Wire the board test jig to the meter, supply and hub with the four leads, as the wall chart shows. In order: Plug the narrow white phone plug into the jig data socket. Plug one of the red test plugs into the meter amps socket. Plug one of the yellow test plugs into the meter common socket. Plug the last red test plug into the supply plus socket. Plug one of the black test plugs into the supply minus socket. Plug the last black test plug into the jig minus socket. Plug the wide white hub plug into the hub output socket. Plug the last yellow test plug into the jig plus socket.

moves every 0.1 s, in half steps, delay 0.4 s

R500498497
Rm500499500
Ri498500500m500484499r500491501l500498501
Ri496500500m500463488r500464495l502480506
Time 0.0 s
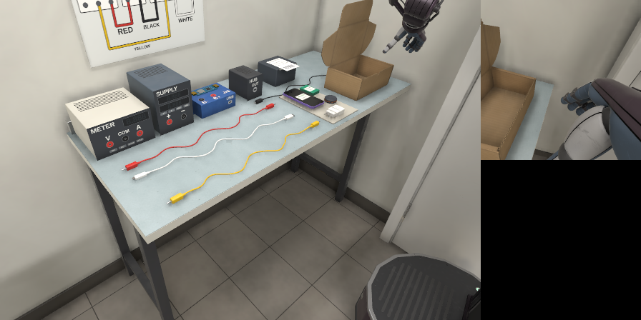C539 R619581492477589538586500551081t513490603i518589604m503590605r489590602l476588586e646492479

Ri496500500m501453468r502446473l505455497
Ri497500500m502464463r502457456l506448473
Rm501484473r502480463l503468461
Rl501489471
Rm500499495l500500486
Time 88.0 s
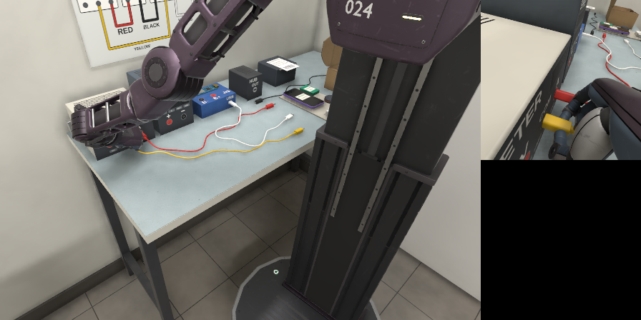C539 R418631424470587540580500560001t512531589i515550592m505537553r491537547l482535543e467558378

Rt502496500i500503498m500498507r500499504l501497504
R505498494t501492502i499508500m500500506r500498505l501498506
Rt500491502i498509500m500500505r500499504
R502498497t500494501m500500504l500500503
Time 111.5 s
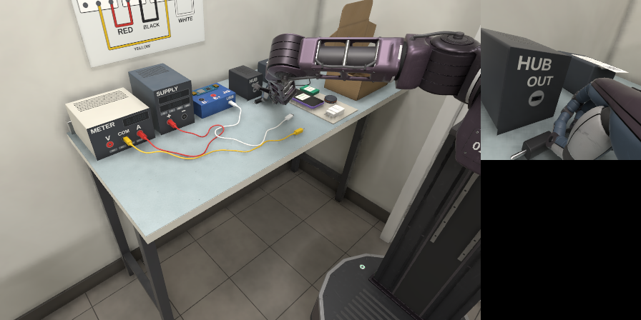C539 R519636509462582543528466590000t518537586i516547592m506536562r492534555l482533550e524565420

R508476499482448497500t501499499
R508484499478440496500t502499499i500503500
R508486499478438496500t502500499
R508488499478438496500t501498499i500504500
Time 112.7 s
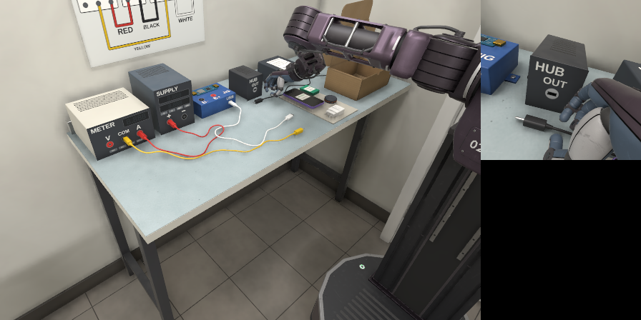C539 R523629504458588479446494584010t514524590i514555592m506536562r492534555l482533550e537555444

hold
R498496499503526500500i500499499
R497496500507552500500t500503499i500496498r500500499
R496494499512566501500t500504500i500497500r499500500
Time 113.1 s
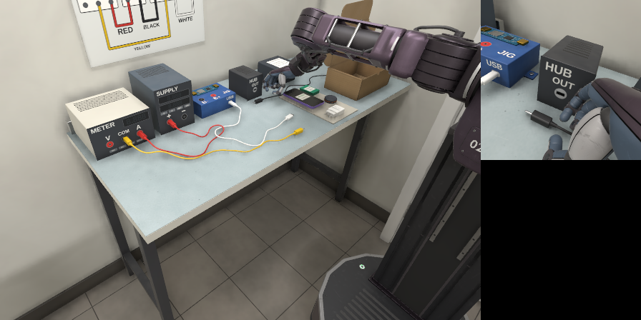C539 R524628504464587467432500573010t514523590i514555592m506536562r492534555l482533550e542557448

R494496501512568501500t500502500i500498500
R493496502512568501500t500503501i500498501
R493496502512568501500t500499500i500499500
R493496502512568501500t501502499i501496499m500500499r501500499l500500499
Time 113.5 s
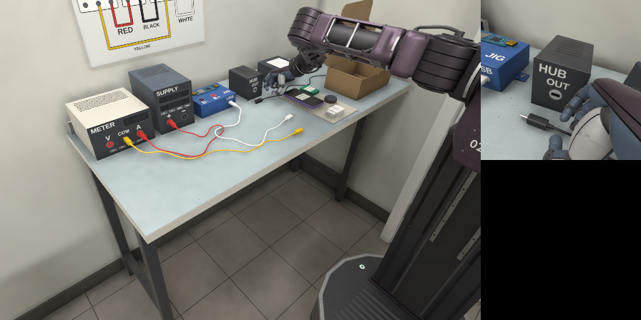C539 R523628505459588475445498583009t514523590i515554591m506536562r492534555l482533550e538556444

R493496502510566500500t500503500i500496500m500500501r501500500l501500500
R490500503510562500500l500500501
R486508505510554500500t500503501l500500501
R483524510507538500500t500499500i500499500
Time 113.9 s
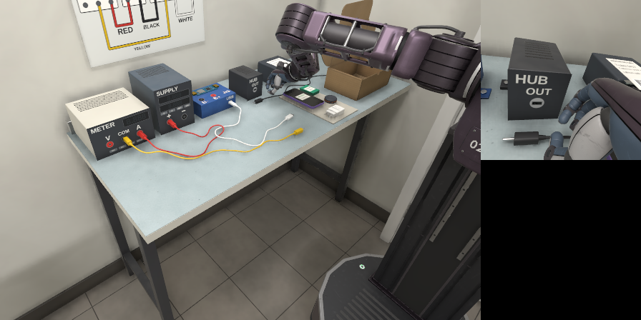C539 R522627506453588499482491598005t514526591i515552592m506536562r491534555l482533550e529552433

R481540515503520500500t500502498i501496498m500500499r500500499l500500499
R485544516t500501499i500498499r499500500
R493540510t501504498i501496498m500500498r500500499
R502528497t500500501i500500501m499500500r500500501
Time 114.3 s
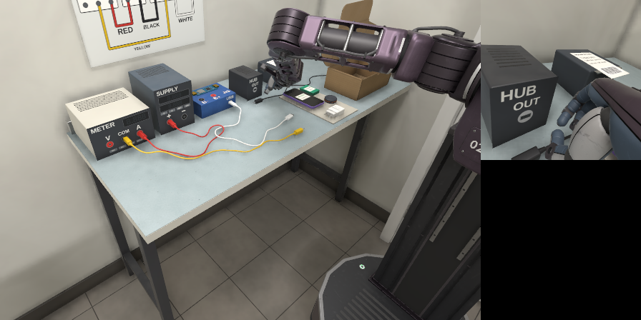C539 R520627508459587528529484594000t515529591i515548592m506536563r492534555l482533550e524553422

R508522486t500503499i501498499m500500499r500500499
R512520481t496499503i499503502m500500501r500500501l500500501
R515516476t496497504i499503501
R518510473t495494505
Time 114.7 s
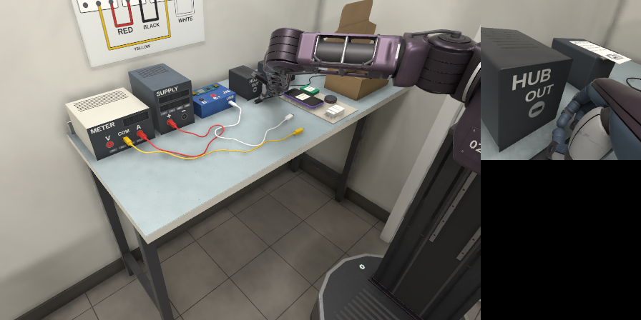C539 R517634511461586532538483591000t515530589i516546591m506536562r492534555l482533550e524562422

R514500478501496498500t492492506i500501500
R511482486498486499500t494493504i500501500
R509468492496472499500t497495501i499503500e506456525
R510470497493454500500t501498499e517452550
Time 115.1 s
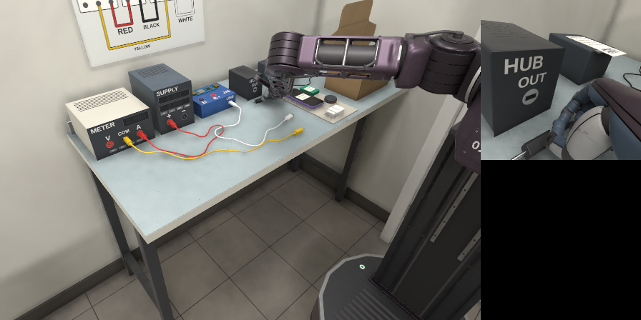C539 R520636508461586532538483591000t519537586i516547592m505536562r492533555l482533550e523563420

R508478499490440500500t503499498i500503500
R508484499488434499500i500502500
R507484498488432499500t502498499i500503500
R506484499487432500500
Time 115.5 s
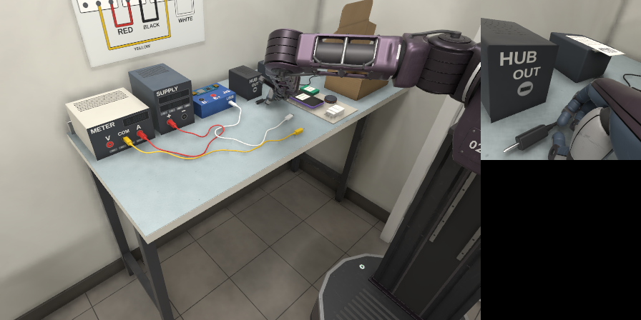C539 R522634505459587527529484594002t511528592i515549592m505536562r492533556l482533550e523560419

R506486499487432500500t500496500i499504500
R506486499488432499500
R504484498488436499500
R504488498493458500500
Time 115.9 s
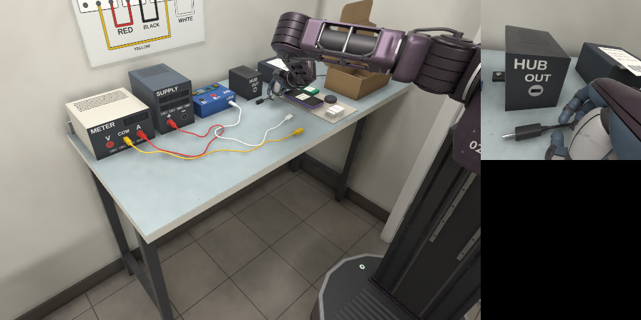C539 R523631504454589503488491599005t514527590i515552592m505536562r492533556l482533550e528556431

R502494497497482500500
hold
hold
hold
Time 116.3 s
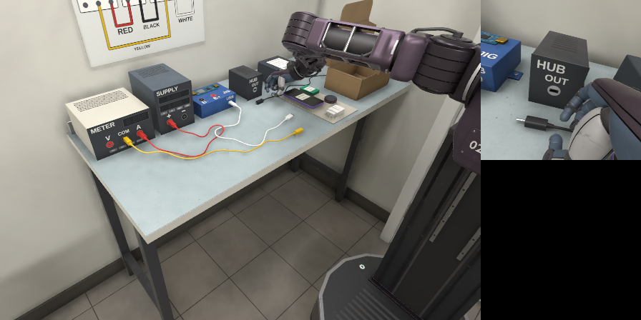C539 R524628503460588475445499584010t515523590i514556592m505536562r492533556l482533550e536558442

R496498502512524504500t500501499i500498499e482488484
R494496505522546507500t500504499i501496498m500500499r500500498l501500498
R490492503528560509500t500505500i500495500m500501500r500501500l501500500
R492492501530560510500i500496501
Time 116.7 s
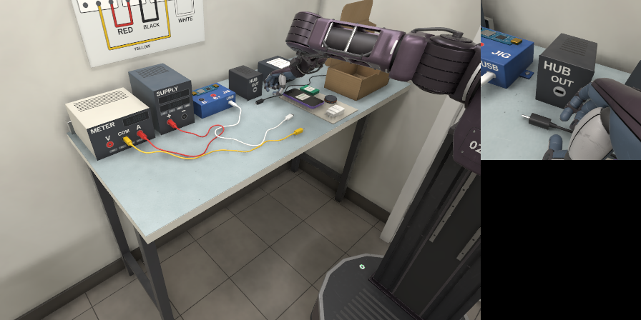C539 R524628503462588470439500579010t514523590i514556592m505536562r492533556l482533550e538558444

R492494504530560510500t500502501i500496501m500500501r500500501l500500501
R491500506528558509500i500496500
R486512509522546507500t500501500
R480524513515532504500t500503500i500498500
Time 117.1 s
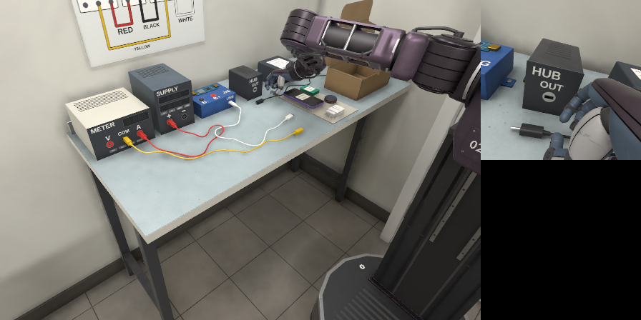C539 R523627504455588487455491589007t514525590i515553591m506536562r492534555l482533550e533555438

R478536516509516502500t500499500
R482540514t501502498i501496498m500500499r500500499l500500499
R488540509502502501500t500502500i500499500m499500500r499500500
R497532500t500503499i500498499r500500499
